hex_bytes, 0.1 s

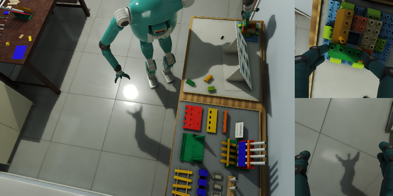R -461 1965 1094, -1 100 0, 95 1 30, 126, tips 0 -75 146, 12 74 147, -12 74 147. L 651 1442 1275, 21 98 2, -4 3 -100, 62, tips 0 39 146, 12 -35 150, -12 -45 147. Base. Camera 2304, -9 91 41, 99 10 0

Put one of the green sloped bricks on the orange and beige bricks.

8008008008008008000008008008008008008008008008007FB80380F8008008009FF800800800800800800800800800800800800
